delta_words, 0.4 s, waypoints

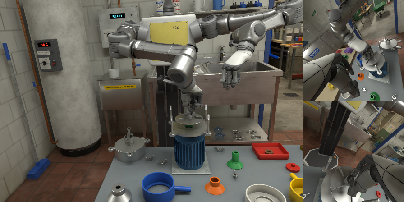R 134 360 852, -2 100 -1, 57 2 82, 3, tips 18 37 122, 18 66 124, 7 47 76, -11 43 68. L 297 261 857, 0 100 1, 77 0 63, 9, tips 17 -33 122, 18 -69 124, 7 -47 80, -11 -43 72. Base. Camera 602, -2 32 95, 100 7 0

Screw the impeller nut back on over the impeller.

R left 5 down 1 near 1 tipnear 1 cw 51 close 2t500509497i502488494m500500495r500501495 L left 1 tipaway 0 open 1t500501500i499500501m500500500r500500500 B500500500
